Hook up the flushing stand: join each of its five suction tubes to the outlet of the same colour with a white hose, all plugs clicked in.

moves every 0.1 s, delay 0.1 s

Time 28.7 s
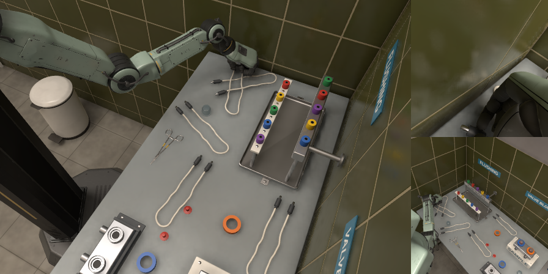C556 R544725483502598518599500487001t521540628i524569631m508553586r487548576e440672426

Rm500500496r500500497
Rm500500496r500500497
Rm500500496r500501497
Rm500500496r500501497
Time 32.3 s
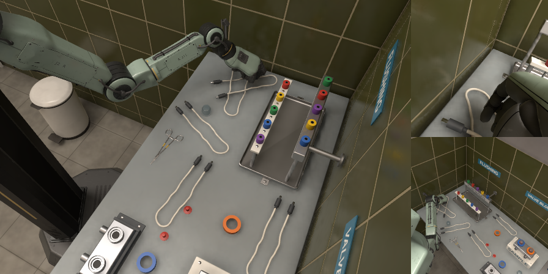C556 R548720472512595529592500462017t522531628i523582631m508552589r486549580e437676421

Ri500499500
R500500500
R504501505
R509503511
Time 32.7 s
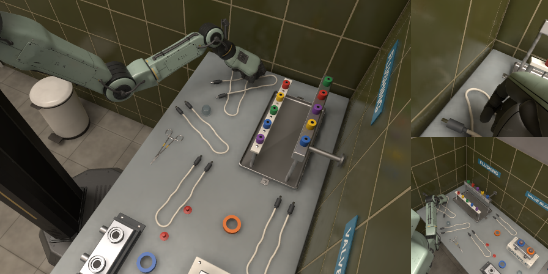C556 R548720473512595529592500462016t522531628i523581631m508552589r486549580e437676422

R511508514501499500500
R510514514501498500500
R507516511
R504513507
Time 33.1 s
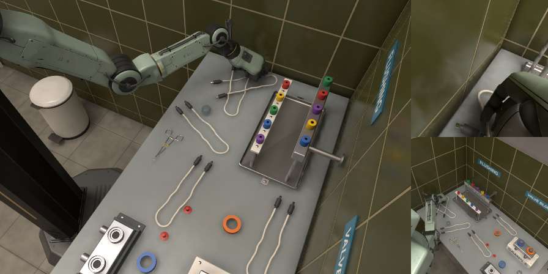C556 R552725479511595530593501463016t522531628i523581631m508552589r486549580e442671425

R501508503
hold
hold
Rt500501500i500499500
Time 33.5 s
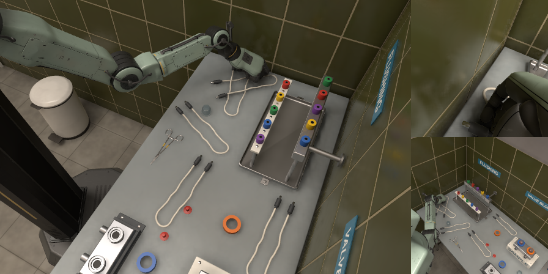C556 R553727480512595530593500463016t522531628i523581631m508552589r486549580e442671426

Rt500504500i500495500
Rt500504500
Rt500504500i501495500
Ri501495500
Rt500502500i501495500
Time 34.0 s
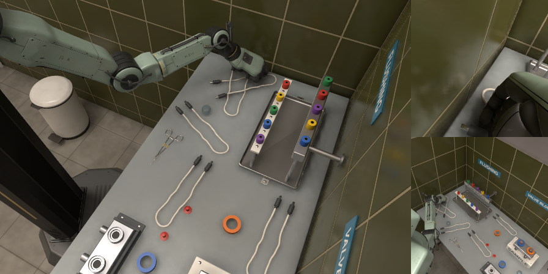C556 R553727480512595530593500463010t522536629i523577631m508552589r486549580e442671426

Rt500502500i500494500
Rt500502500i500494499
Rt500503500i501494499
Rt500503500i501494499
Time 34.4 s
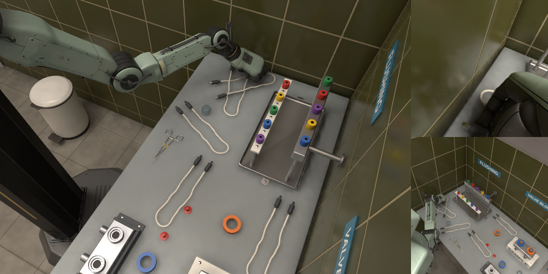C556 R553727480512595530593500463004t522538629i524571631m508552589r486549580e442671426

Rt500498500i500499500
Rt501510495i502489494m500500499r500500498
Rt503522489i505479487m500500496r500500496
Rt504530482i506473480
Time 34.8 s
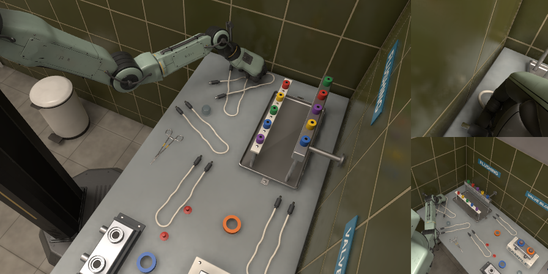C556 R553727480512595530593500463001t522540628i525568630m508552588r486549579e442671426

Ri506473481m500500496r500500497
Rm500500496r500500497
Rt505528482m500500496r500500497
Rt505529482i506472480m500500496r500501497
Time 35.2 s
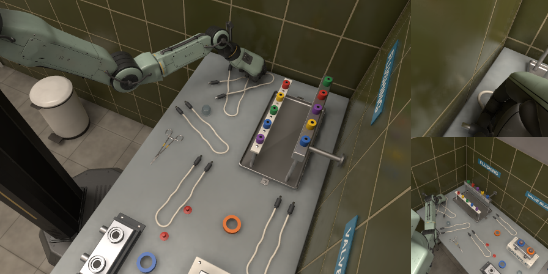C556 R553727480512595530593500463000t522542628i525567630m508552583r486549574e442671426

Rm500500496r500501497
R500501500
R500497499t505530481i507471479m500501497r500501497
R499492498500500500500
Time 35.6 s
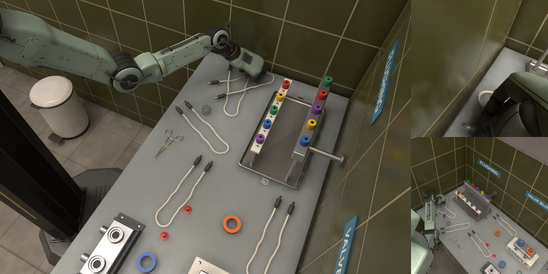C556 R553727479512595530593500463000t522542628i525568631m508552578r486550571e442671426

R499486496
R499481495m500501499r500501498
R498472492
R497463489500500499500
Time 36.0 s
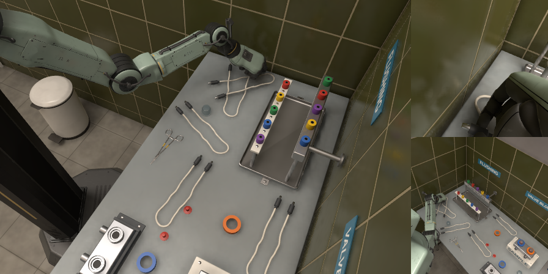C556 R552720478512595530593500463000t521542628i524568631m508554576r486551568e441672424

R496454487
R495448486
R495444485
R496444484500500500500
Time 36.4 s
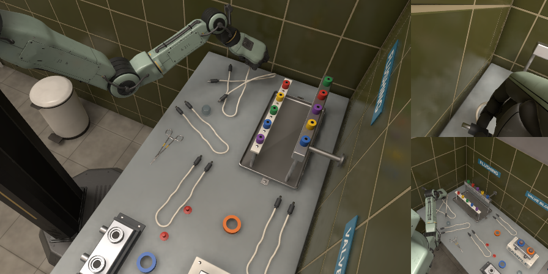C556 R550699472513594530593499463000t521542628i524568631m508554576r486552567e441673422

R496444484
R496443484500500500500
R495443484500500500500
R495443484
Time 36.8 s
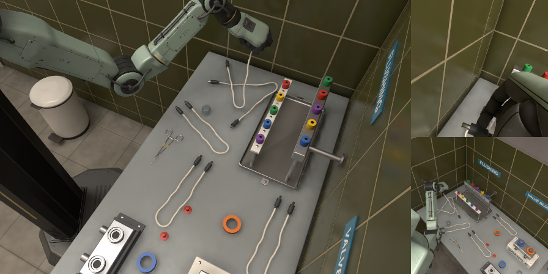C556 R548675465514594531593498463000t521542628i524568631m508554576r486552567e446669422

R495444484500499500500
R496443485500499499500
R494446488499498496500
R492449492498495493500
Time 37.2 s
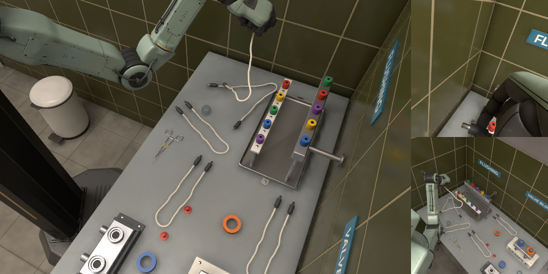C556 R546651458516594531593496464000t521542628i524568631m508554576r486552567e454662423

R490456500493488491500
R489462507487482490500
R490467510483480491500
R490471511481479493500
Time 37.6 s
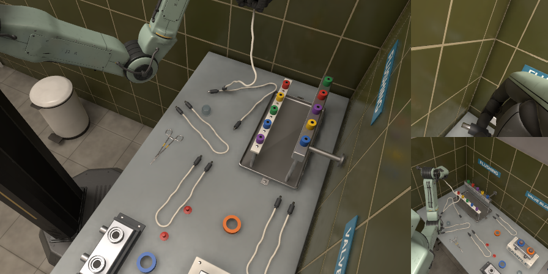C556 R541632458524595522597479485000t521542628i524568631m508554576r486552567e457657427

R488480514481478494500
R485492517481478495500
R486506518481478495500
R489518517480478495500
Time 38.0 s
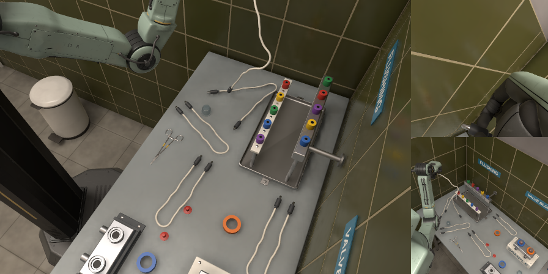C556 R536626464528596502593472524000t521542628i524568631m508554576r486552567e456655431

R493524514480478499500
R495526511480479503500
R495527511481479501500
R493530511483479498500
